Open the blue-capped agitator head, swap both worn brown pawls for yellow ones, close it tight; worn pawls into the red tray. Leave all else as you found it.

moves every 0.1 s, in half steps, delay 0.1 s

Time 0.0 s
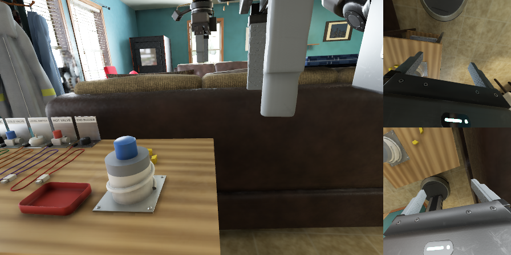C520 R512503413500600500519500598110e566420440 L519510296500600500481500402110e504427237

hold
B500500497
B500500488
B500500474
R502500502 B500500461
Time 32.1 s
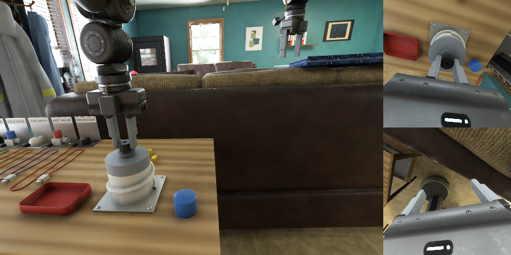C520 R602503455500600500577500564110e661420441 L462547350500600500599500512028e462457293

L500500500500368500500
L500500500500370500500
L500500500502370500500e501494496
L500500500502370500500
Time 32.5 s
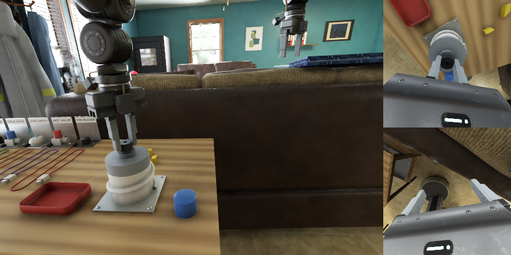C520 R602503455500600500577500564110e661420441 L462547350500600500552500585028e462456293

L500500500502370500500
L500500500502370500500e499504496
L500500500502370500500e502490500
L500500500502370500500
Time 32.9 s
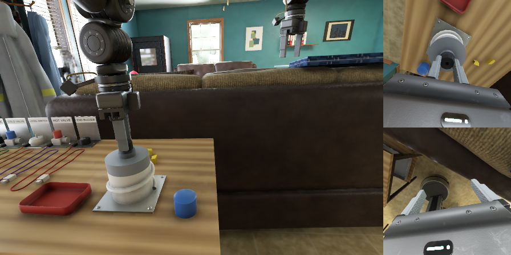C520 R602502455500600500577500564110e661420441 L462547350500600500466500594028e462456293

L500500500500370500500
L500500500500370500500e502496502
L500500500500368500500
L500500500500370502500e500500500
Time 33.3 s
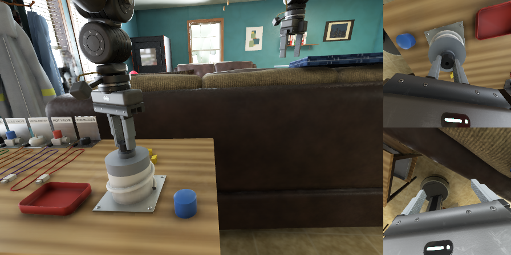C520 R602503455500600500577500564110e661420441 L462547350500600500405500532028e462456293

L500500500500368500500e500500500
L500500500500370500500e502492502
L500500500500374502500
L500500500500388500500
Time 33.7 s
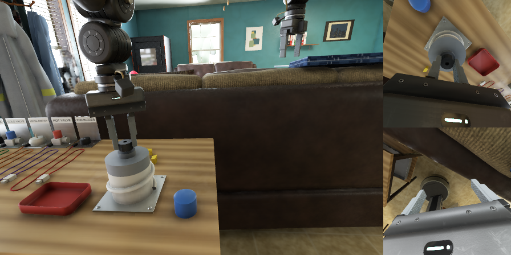C520 R602502455500600500577500564110e661420441 L462547350500600500416500446028e462456293

L500500500500410500510
L500500500500446500500
hold
hold
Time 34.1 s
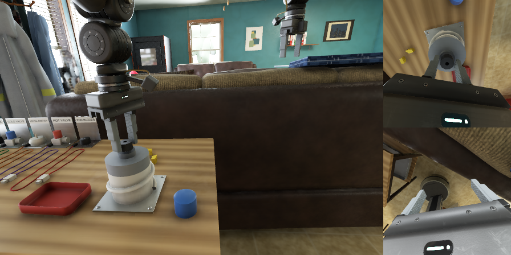C520 R602503455500600500577500564110e661420441 L462547350500600500455500411038e461458292

hold
hold
L500498500500530500500e503488505
L500498500500562500500
L502498500500596500500
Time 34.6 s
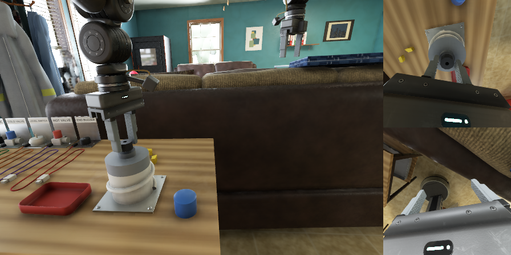C520 R602503455500600500577500564110e661420441 L462546350500600500444500417038e462456293

L502500498500614500500
L500500500500626500500e504484503
L500500500500628500500
L500500500500628502500
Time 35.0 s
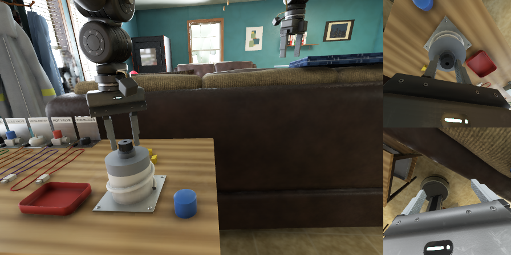C520 R602503455500600500577500564110e661420441 L462546350500600500402500481038e462454293

L500500500500628502500e505482507
L500500500500628500500
L500498500500628500500
L500500500500628500500e500500500
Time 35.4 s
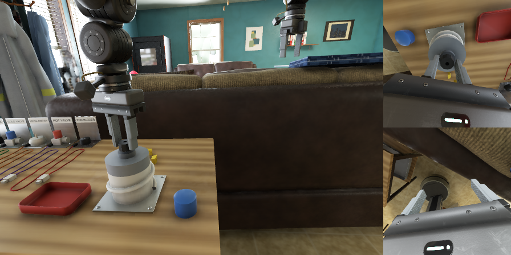C520 R602502455500600500577500564110e661420441 L462546350500600500423500563038e463451294

L500500500500630500500
L500500500500628500500
L500500500500628500500e499502496
L500500500500630500500
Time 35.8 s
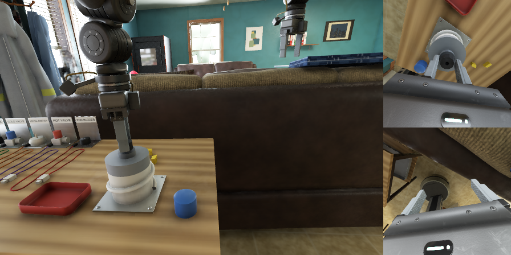C520 R602503455500600500577500564110e661420441 L462546350500600500500500600038e463451294

L500500500500630500500
L500500500500628500500e500500500
L500500500500624500500
L500500498500600500500
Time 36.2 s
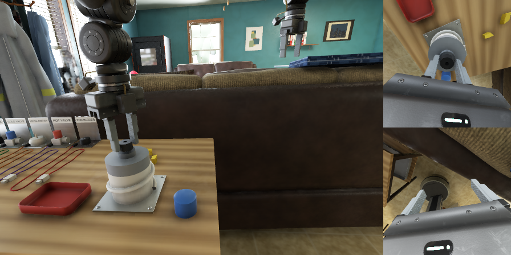C520 R602503455500600500577500564110e661420441 L462547350500600500577500563038e463451294

L500498500500568500461
L500498500500536500500
L500500500
hold
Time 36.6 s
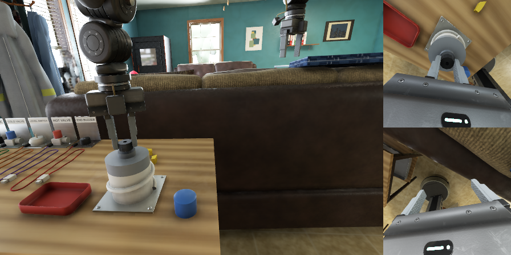C520 R602503455500600500577500564110e661420441 L462546350500600500597500526029e463450294

hold
hold
L500500500500464500500
L500500500500424500500
L500498500500394500500
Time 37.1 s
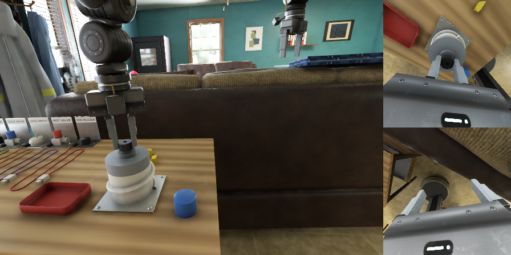C520 R602503455500600500577500564110e661420441 L462546350500600500592500540029e463452294

L500498500500380500500
L500498500500372500500e497512495
L500498500500368502500
L500498500500368502500
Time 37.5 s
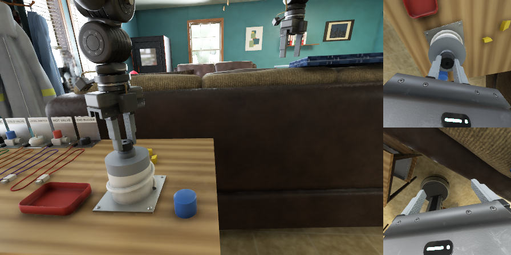C520 R602503455500600500577500564110e661420441 L462546350500600500533500595028e462455293

L502496500500370500500e497512495
L502496500500370500500e500500500
L502496500500370500500e502488500
L502496500500370500500
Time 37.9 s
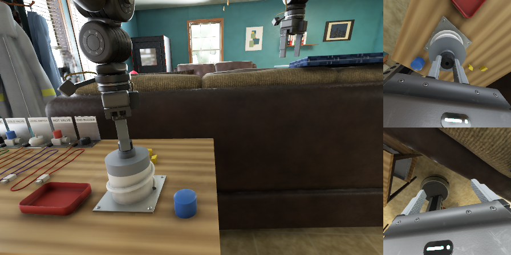C520 R602502455500600500577500564110e661420441 L462546350500600500447500584028e462456293

L500496500500370500500
L500496500500370500500e500496498
L500494500500368500500
L500494500500368500500e500496498
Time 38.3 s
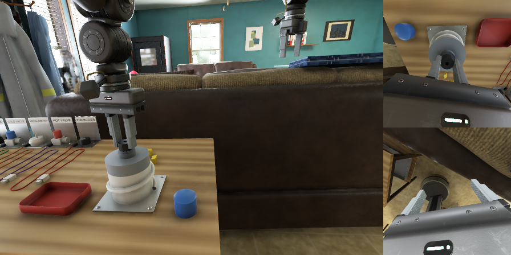C520 R602503455500600500577500564110e661420441 L462546350500600500401500512028e462456293

L500494500500372500500e500496498
L500494500500388500500e504486503
L502498500500412500500
L502500500500448500500
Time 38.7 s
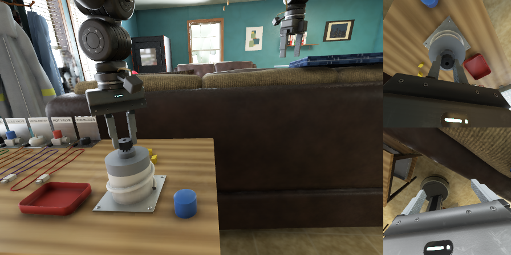C520 R602503455500600500577500564110e661420441 L462545350500600500424500435028e462455293

L500500500
hold
L500500498500500500500
hold
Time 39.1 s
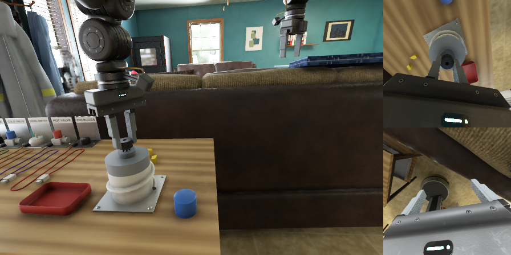C520 R602503455500600500577500564110e661420441 L462545350500600500434500425028e462455293

L500492500
L497478504
L491470519500510500500
L480474545500528500500
L469496574500546500500
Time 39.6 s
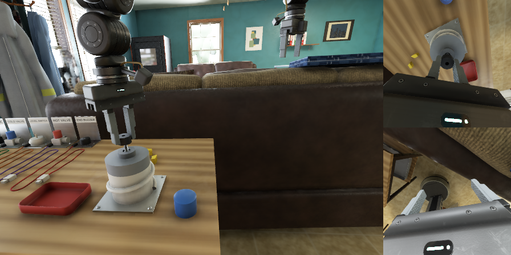C520 R602502455500600500577500564110e661420441 L460541352500600500431500428028e463453296

L460524593500560502500e524504599
L457552596500568502500e528522608
L459570588502570502500
L463584577502568500500
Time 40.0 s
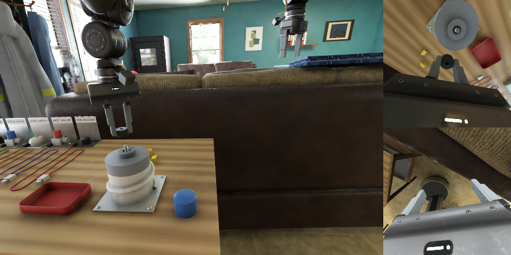C520 R602503456500600500577500564110e661420441 L453547369500600499408500462028e468457317

L466592569502566502500e537580593
L474592556500556502500e535592581
L483588540500540502500
L490576521500522500500
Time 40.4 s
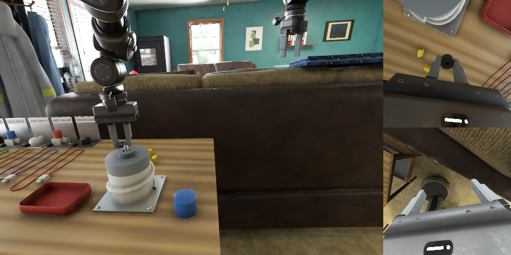C520 R602503456500600500577500564110e661420440 L447565382500600500400500502028e475473333

L495558507502510500500
L500544498
L500530498
L500520500500498500517
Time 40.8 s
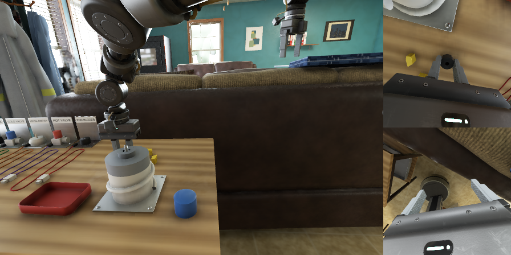C520 R602502455500600500577500564110e661420440 L446576384500600500400500509028e477481336

hold
hold
hold
hold
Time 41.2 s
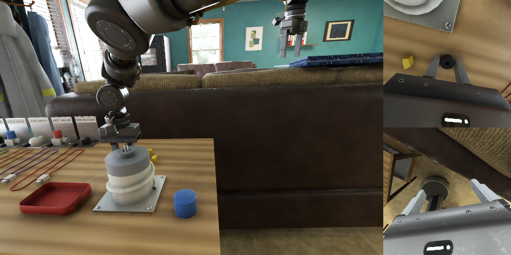C520 R602503456500600500577500564110e661420440 L446578384500600500400500509045e478482336

hold
hold
hold
L500482500
L500460498500502500500e490478490
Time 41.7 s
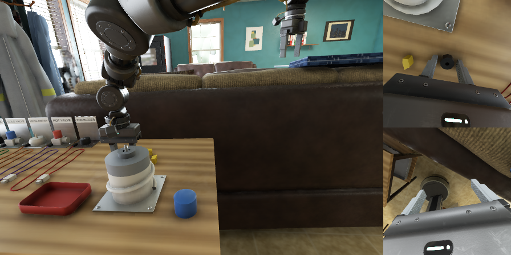C520 R602503456500600500577500564110e661420440 L446577384500600500400500509045e477481336

L503430492500510500500
L509410481500520500512
L516394464500538500500
L524390445500556500500
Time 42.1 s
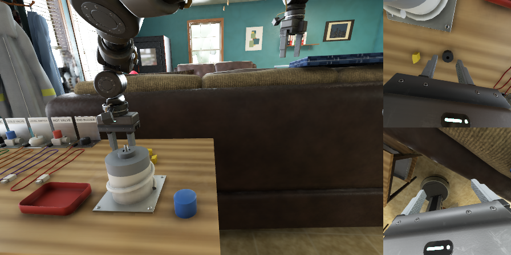C520 R602503456500600500577500564110e661420440 L447563382500600500402500518045e472469328

L532396428500572500500
L539412413498576500500
L545436400498576500500e476430390
L547464392498570500500e480452393
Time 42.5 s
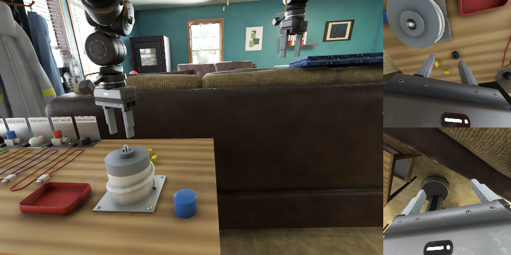C520 R602503455500600500577500564110e661420440 L454544367499600500421499561057e466452308

L542498406498556498500e483480410
L533524426498542498500
L519542459498524498500
L507546483
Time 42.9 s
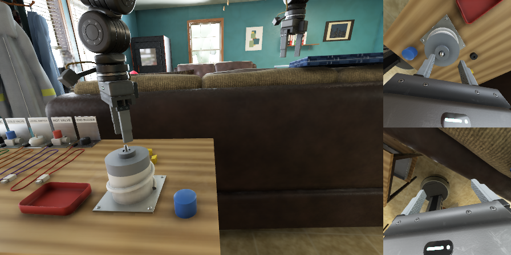C520 R602502455500600500577500564110e661420440 L461544350499600501447499585057e463451294

L500538498
L500526500500500500460
L502514500500500500460
L500506498500500500460
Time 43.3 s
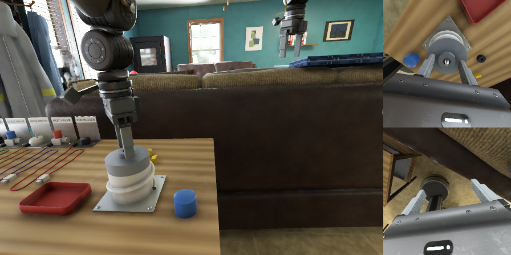C520 R602503456500600500577500564110e661420440 L462551350500600500449500586049e463454295

L500500500500500500460
L500500500500500500490
L500500500500500500490
L500500500500500500490
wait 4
L500482500
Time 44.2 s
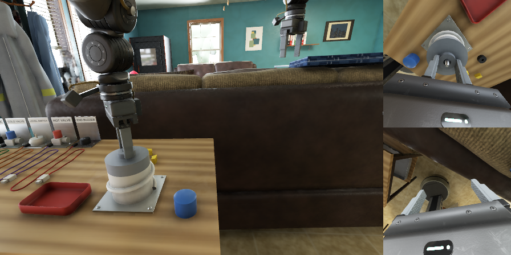C520 R602503455500600500577500564110e661420440 L462551350500600500449500586038e463455295

L500462500
L500432500
L508416503e514448492
L533424530
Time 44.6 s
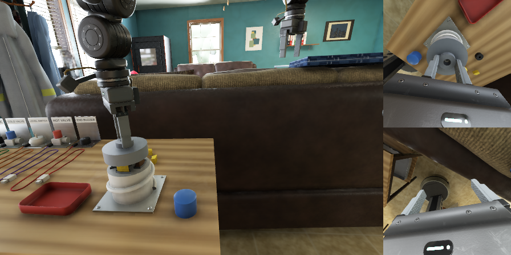C520 R602503455500600500577500564110e661420440 L462540350500600500449500586038e464448292

L564452555
L583496575
L588532580
L583562575e520530595
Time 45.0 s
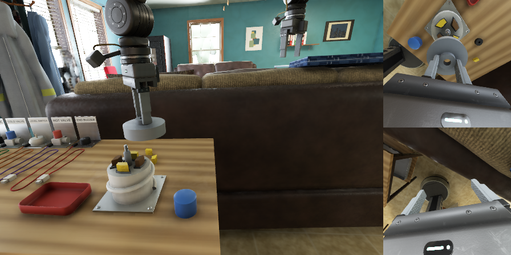C520 R602503456500600500577500564110e661420440 L476537363500600500449500586038e468445306

L576578568e523542593
L571586561e524550587
L567588558
L553586548
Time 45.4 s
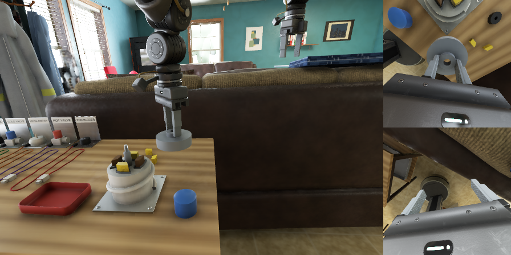C520 R602502455500600500577500564110e661420440 L491553376500600500449500586038e473455325

L537582533
L518570515
L507556505
L500538500
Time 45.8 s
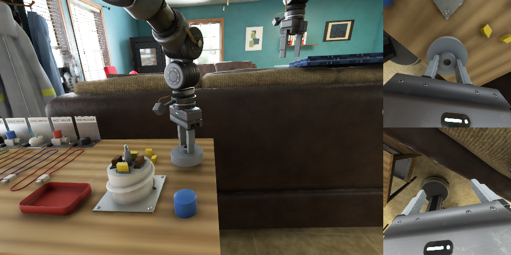C520 R602503456500600500577500564110e661420440 L496567380500600500449500586038e475466332

L498526500500500500520
L500514500
hold
hold
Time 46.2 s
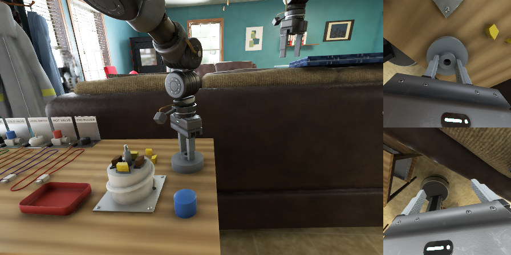C520 R602503455500600500577500564110e661420440 L496571380500600500449500586038e475469333

hold
hold
hold
hold
hold
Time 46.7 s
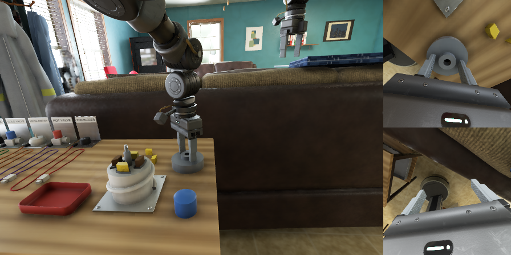C520 R602503456500600500577500564110e661420440 L496571380500600500449500586058e475469333

hold
L498482498
L497462495500502500460
L482440485500508500500e488452474
L467430470500518500500e483438457
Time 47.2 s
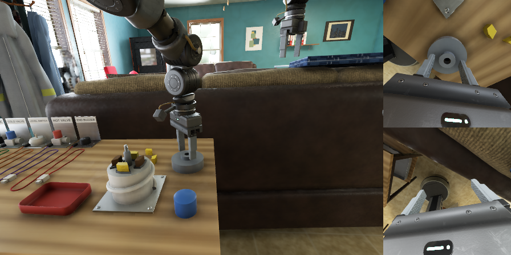C520 R602503456500600500577500564110e661420440 L495566380500600500450500587058e474464331

L445422452500530500500
L430422437500538500500
L421422430500542500500
L421430428500542500500
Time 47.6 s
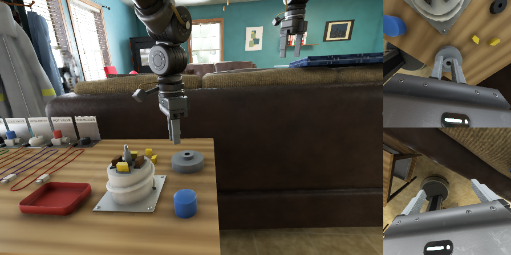C520 R602503456500600500577500564110e661420440 L484551370500600500469500595018e469451315

L423442430500540500500
L426458433498538500500
L437478443498532500500
L447488454500524502500e487506447
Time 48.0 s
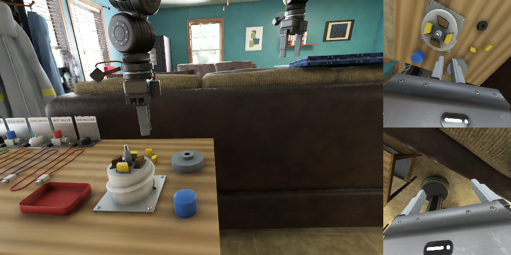C520 R602502455500600500577500564110e661420440 L469540356500600500496500600018e466446298

L463494467500516502500
L475496478500510500500
L488498490498506500500
L496500497
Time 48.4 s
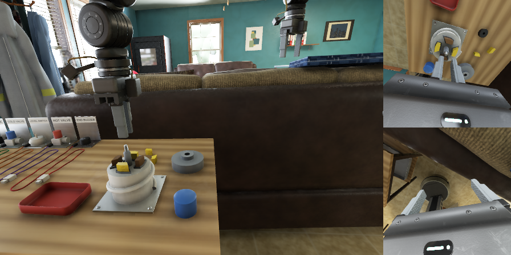C520 R602502455500600500577500564110e661420440 L462539350500600500507500600018e464448292

hold
hold
hold
L500500498
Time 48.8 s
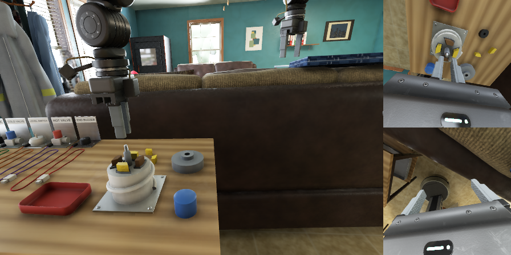C520 R602503455500600500577500564110e661420440 L462539350500600500507500600018e464447293

hold
hold
hold
L498500500502512500500
L496500499502528500500
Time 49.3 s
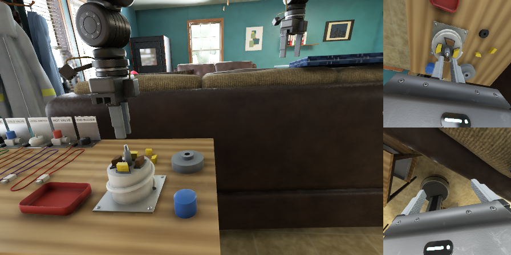C520 R602503455500600500577500564110e661420440 L462539350500600500508500600018e464447293

L492500501500552500500
L487500502500574500500
L486502502500596500500
L484502501500612500500e500502502
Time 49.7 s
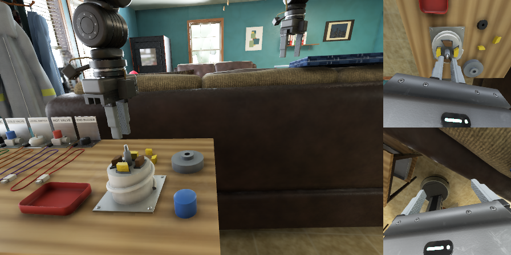C520 R602503455500600500577500564110e661420440 L460540350500600500546500589018e464447293

L484504499500620500500e499502504
L486506500500622500500e496512501
L486510500500614502500
L484520501500598502500
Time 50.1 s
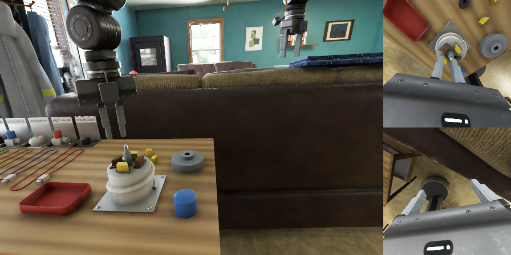C520 R602502455500600500577500564110e661420441 L457540350500600500596500528018e464448293

L487540502500562500500e493532507
L492558501e489550506
L496558499
L498544500
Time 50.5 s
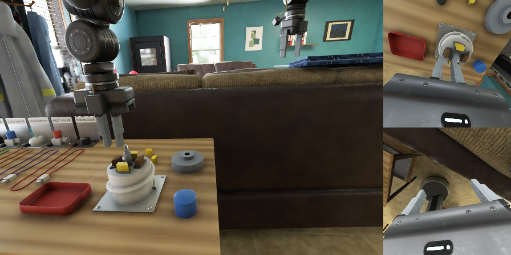C520 R602503456500600500577500564110e662420440 L455549350500600500600500492018e462456295

L500530500
L502522500500500500482
L502514498
hold
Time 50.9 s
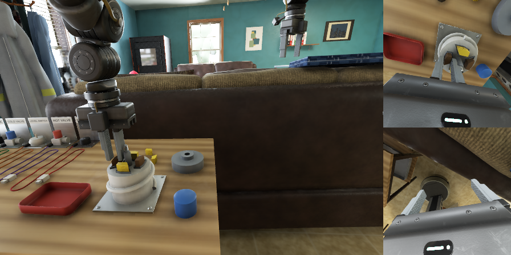C520 R602502455500600500577500564110e661420440 L455555350500600500600500492013e462458296

L500506498500500500500
hold
hold
L500488498
L500468498
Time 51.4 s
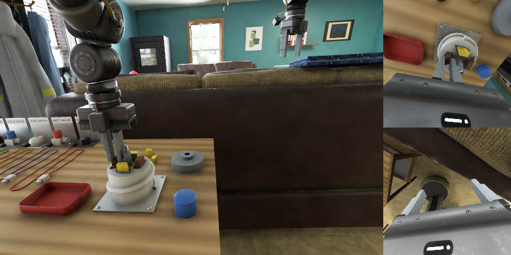C520 R602503455500600500577500564110e661420440 L455554350500600500600500492012e462458295

L500436500
L496420499500496500500
L467444492500480500500
L436490485500460500500
